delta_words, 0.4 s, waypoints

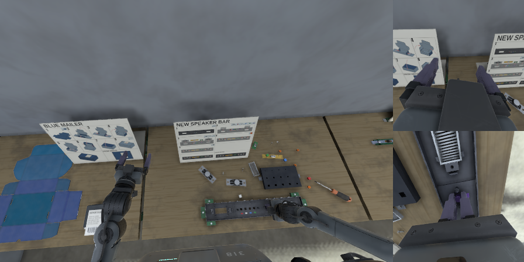R 416 922 -103, 0 100 0, 7 0 -100, 14. L -266 633 135, 0 46 89, 99 15 -8, 94. Base. Head -4 68. Camera 945, 0 93 38, 100 0 0

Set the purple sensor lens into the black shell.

R right 0 open 15 B500500500
